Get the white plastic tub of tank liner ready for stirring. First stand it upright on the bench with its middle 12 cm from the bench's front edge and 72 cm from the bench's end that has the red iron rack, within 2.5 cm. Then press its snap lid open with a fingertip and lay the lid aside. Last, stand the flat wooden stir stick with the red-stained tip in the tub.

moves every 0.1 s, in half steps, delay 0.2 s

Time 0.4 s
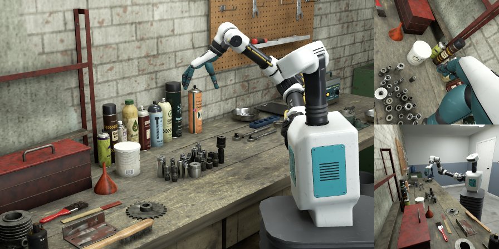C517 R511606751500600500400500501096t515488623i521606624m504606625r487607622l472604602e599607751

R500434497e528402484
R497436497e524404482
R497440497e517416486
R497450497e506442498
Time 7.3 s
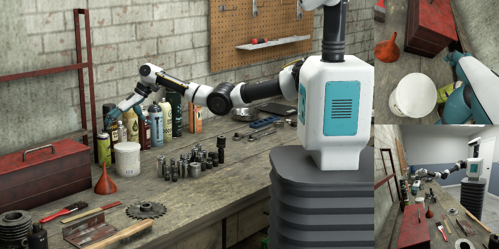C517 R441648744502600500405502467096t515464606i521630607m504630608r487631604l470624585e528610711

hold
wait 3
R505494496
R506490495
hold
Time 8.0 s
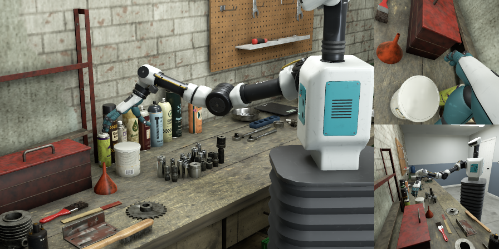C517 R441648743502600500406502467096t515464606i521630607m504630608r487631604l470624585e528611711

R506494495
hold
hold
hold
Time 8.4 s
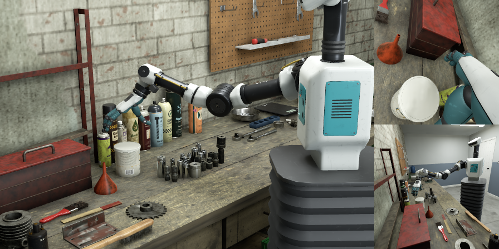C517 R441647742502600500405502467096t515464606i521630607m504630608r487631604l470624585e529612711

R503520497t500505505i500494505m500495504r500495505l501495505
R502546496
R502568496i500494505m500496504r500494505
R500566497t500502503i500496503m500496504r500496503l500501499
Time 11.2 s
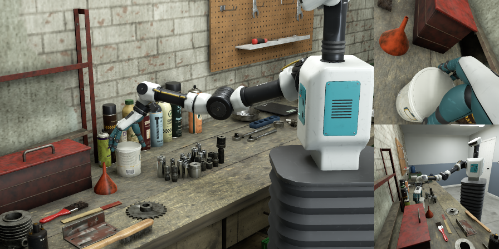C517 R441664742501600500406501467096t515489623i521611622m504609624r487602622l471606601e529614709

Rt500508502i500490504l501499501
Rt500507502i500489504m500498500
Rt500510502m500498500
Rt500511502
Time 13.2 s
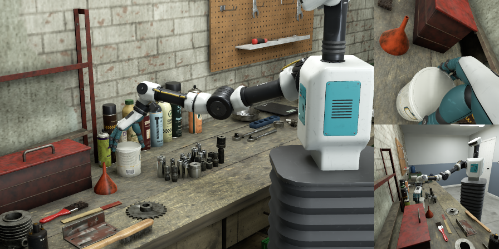C517 R441664742502600500405502467096t515493625i521608623m504608624r488602622l472604602e529614709

Rt500531503i499480505
Rt500532503i499480505m501492501l500499501
Rt500534502i499480505
hold
Rt500536502i499478505m500490501l500498501
hold
Rt500538502i499477506r501496501l500498501
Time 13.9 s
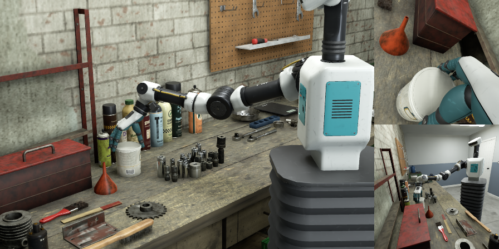C517 R441664742502600500405502467096t515494625i521608623m504607624r487601622l472604602e529614709

hold
Rt500541501i499476505m500489501
R503498497500498500500t500542501i498475506
R505486496500496500500
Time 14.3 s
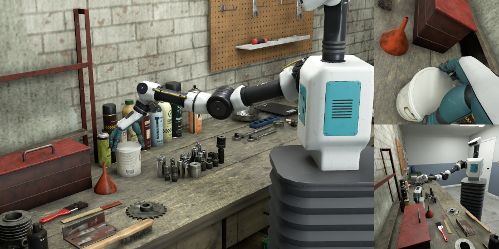C517 R441664742502600500405502467096t515493625i522608623m504607624r487601622l473599605e529613709

R507474489500492500500t501544501i498473506m500487502
R512466474501484502500t501545500
R519460455501478502500t501547500
R530468433501474502500t501548499i499474505m501487501r501496500
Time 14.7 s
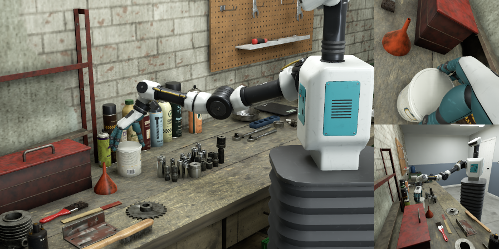C517 R441662741502600500407502463096t514493625i521607624m503607625r487601623l473599605e529615710

R539474417500470500500t502549499i498474505r501495501
R547482405500468500500t502550499i498473505m501486501
R552486398500470500500
R560490394498478501500
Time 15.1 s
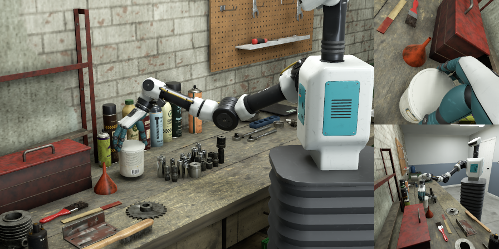C517 R448659727502600501416502446096t515494625i522607624m504607625r487602623l473600605e536626709

R568492395498486501500
R580490403500492500500
R590492408500494500500
R597492420500490500500
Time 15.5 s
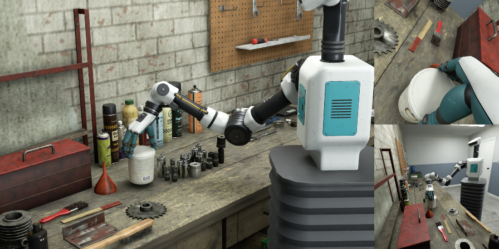C517 R460659708501600502423502437096t515494625i522607624m504607625r487602623l473600605e547640707

R602492429497482500500
R605492442499472498500
R608492451500464500500
R605492460500460500500
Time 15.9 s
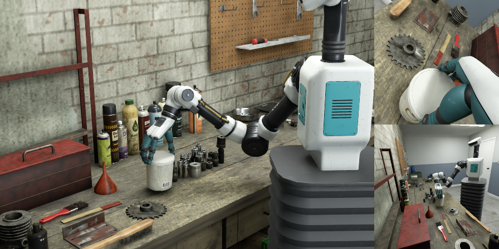C517 R479658695501600501430502429096t515494625i522607624m504607625r487602623l473600605e562648709

R599494468498460501500
R589496475497464500500
R578500478499468498500
R560508484499474498500
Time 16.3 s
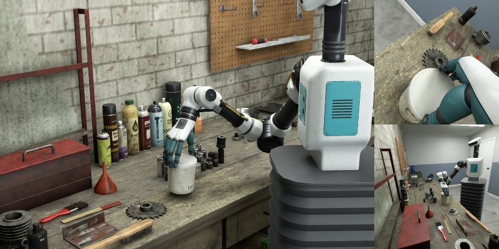C517 R498659688501600502450502414096t515494625i522607624m504607625r487601623l473600605e576647720

R541518489500480500500
R520524493500486500500
R509520495500490500500
R500510497
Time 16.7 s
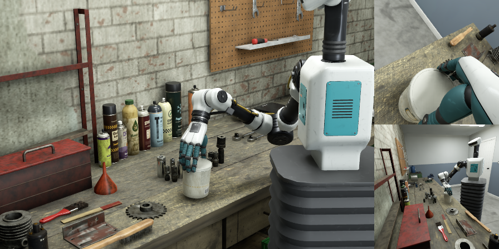C517 R507663686501600502463502407096t515494625i522607624m504607625r487601623l473600605e583644725

hold
hold
R500494497500500500500
Rt500549498i498471505m502484501
hold
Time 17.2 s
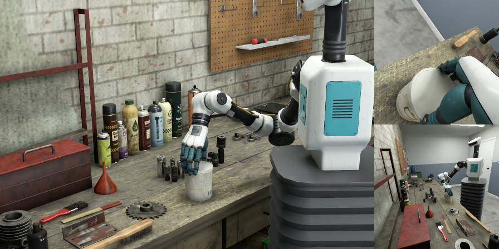C517 R507664686501600501465501406096t515494625i521608624m504607625r487601623l473600605e583645725

hold
hold
R500494497500500500500
hold
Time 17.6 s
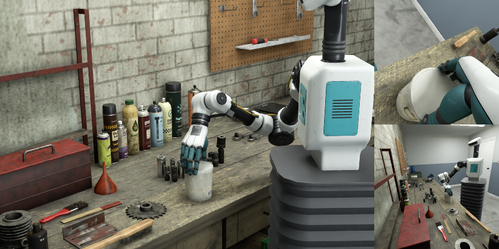C517 R507663686501600501465501406096t515495625i521607624m504607625r487601623l473600605e583645725

R500494497
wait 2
R500500497t500527502i499485504m500491501r501497500l500501500
R500502497501500502500t500502500i500499500m500499500r500499500
R500504497t500498500i500502499m500502499r500502500l500501499
R502502499t500497500i500504498m500504498r500504499l500503498
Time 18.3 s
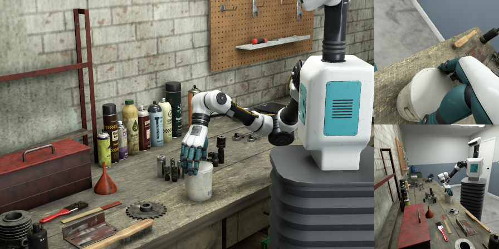C517 R507664686501600501465501406096t514493624i521608623m504608625r487602623l473601604e583645725

Rt500493497i500508494m500509494r500511495l500510494
Rt501483491i500515489m500513491r501514492l500514490
Rt504483491i500510493m500509494
Rt501489493i500504497r500509494
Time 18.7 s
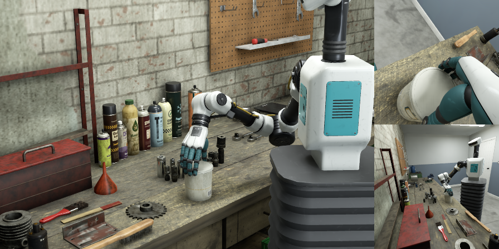C517 R507664686501600501465501406096t514483620i521617617m504617619r487612618l472610598e584645725

Rt500496497i500499501l499504496
Rr500504498
Rl499504496
hold
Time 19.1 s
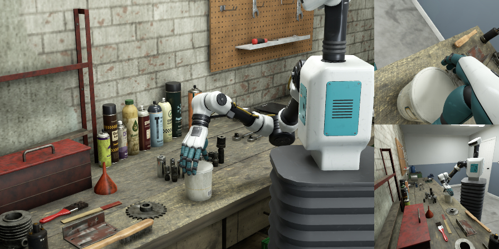C517 R507664686501600501465502406096t516473614i521621614m504621616r487621612l473614595e584645725

hold
Rl499504497
hold
R500496497
hold
R499494498
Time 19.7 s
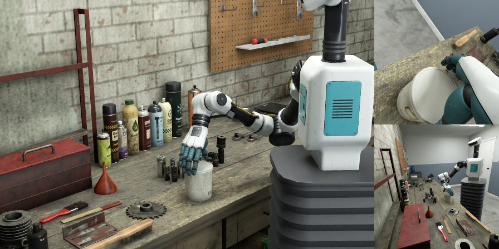C517 R507664686501600501465502406096t516473614i521621615m504621616r487622612l472618592e584645725

R496494495499506496500
R494496492496514485500
R491498489489522475500
R491500492487524469500
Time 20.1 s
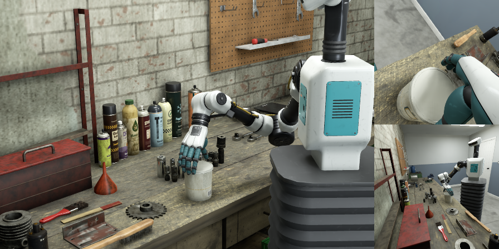C517 R506664686504600500462502408096t516473614i521621615m504621616r487622612l472618592e582645724

R489498496485524470500
R490500498485524470500
R492500499484526472500
R494502500482526473500
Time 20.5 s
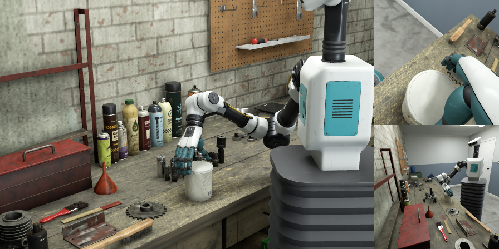C517 R505664685523597489448502415096t516473614i521621615m504621616r487622612l472618592e578646721

R495502504482526473500
R497502505481526474500
R497504505481526474500
R498504504479526476500
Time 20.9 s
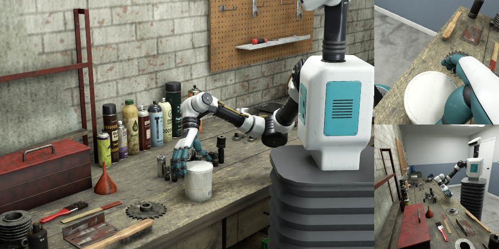C517 R505664685537589472435503424096t516473614i521621615m504621616r487622612l472618592e577644724

R498506504478526477500
R501506504476524478500
R501510504475526480500
R503510503475526480500
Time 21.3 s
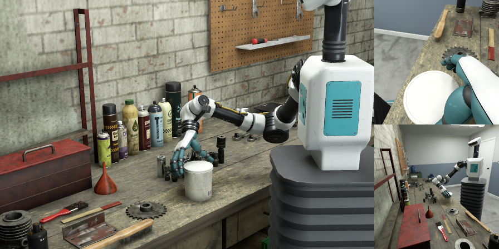C517 R504666686543577453423504436096t516473614i521621615m504621616r487622612l472618592e580642727

R501510502475526480500
R503510500473526481500
R503510500473526484500
R506510500473526484500
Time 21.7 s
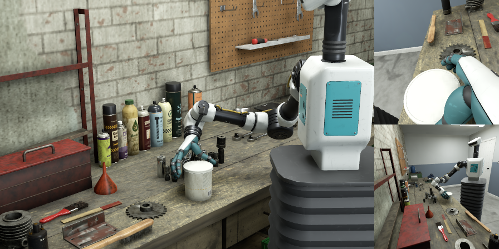C517 R505667686543562434414505449096t516473614i521621615m504621616r487622612l472618592e584640730

R506510498471526485500
R507510496470526486500
R506510495471526488500
R506510495470526489500
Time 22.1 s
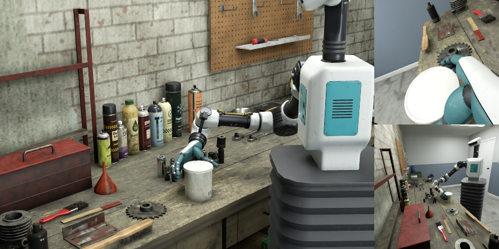C517 R505669685536544417407506463096t516473614i521621615m504621616r487622612l472618592e590638733

R503508495475522489500
R502504496485512495500
hold
R500498497
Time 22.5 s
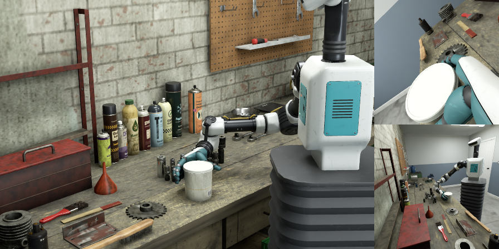C517 R506670684526528407403507475096t516473614i521621615m504621616r487622612l472618592e595637733

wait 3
R499498498
R497500500
hold
hold
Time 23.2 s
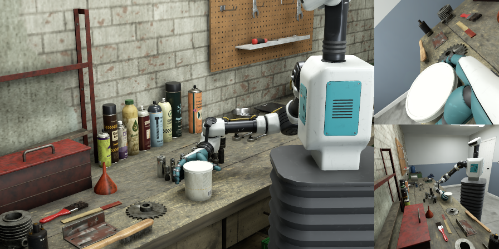C517 R506670684526527407403506475096t516473614i521621615m504621616r487622612l472618592e594638733

hold
Rt500502502i500495504m500495504r500495504l500496504
Rt500505504r500494504
Rt500505503i500494504m500494504r500494504l500495504
Ri500493504m500494503r500494504l500495504
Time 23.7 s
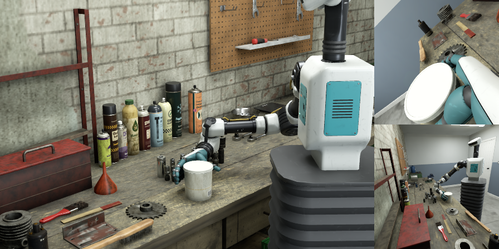C517 R505671684526527407403506475096t515474615i521619617m504619618r487620614l472616594e594638733

Ri500493504m500494504r500495503l500495504
Rt500502501i500494504m500495503r500494503l500495504
Rt500503502i500494503m500494503r500494503l500496503
Rt500499500i500498501m500494502r500495502l500493504
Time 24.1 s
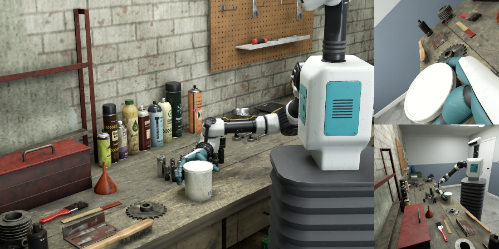C517 R506671685526527407403506475096t515479618i521610622m504611623r488612619l472610599e594638733

Rm500494501r500495501
Rm500495500r500496501
Rt501499499m500495500r500494500l500501500
Rm500495500r500494500
